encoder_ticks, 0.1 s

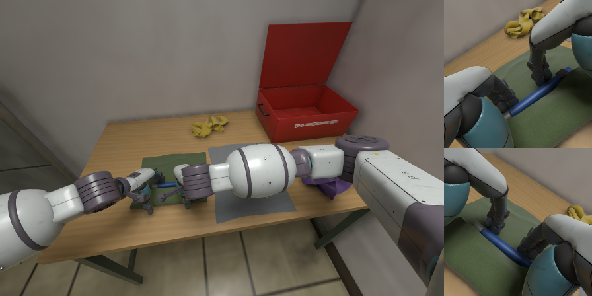R joints 87 34 -91 123 23 -77 87, 589 55 826, 2 12 -99, 99 15 4, 108, tips 22 -7 154, 30 121 155, 6 122 155. L joints 77 62 -78 126 33 -56 63, 596 164 824, -1 -11 -99, -97 25 -2, 108, tips 21 6 153, 30 -121 154, 5 -122 154. Torso joints 460. Base. Head -12 45. Camera 206 -17 1421, 69 -15 -71, -21 -98 0
3038,2437,1014,3443,2308,1167,3039,108,22,-7,154,30,121,155,6,122,155,2921,2753,1166,3486,2424,1412,2760,108,21,6,153,30,-121,154,5,-122,154,460,0,0,2048,1910,2560

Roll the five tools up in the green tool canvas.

3037,2436,1013,3440,2295,1168,3039,102,22,-3,154,30,120,155,6,118,155,2916,2753,1168,3484,2410,1420,2765,101,21,3,153,30,-120,154,5,-116,154,460,0,0,2048,1910,2560
